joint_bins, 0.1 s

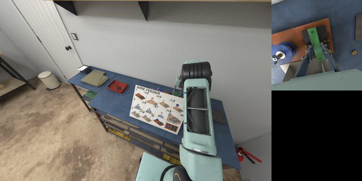R joints -13 60 -21 64 21 60 -8, 670 26 907, 0 0 -100, -2 -100 0, 31. Torso joints 404. Base. Camera -5 165 1542, 65 26 -71, 37 -93 0

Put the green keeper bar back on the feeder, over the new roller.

128 129 128 128 128 127 129 0 128 128 128 128
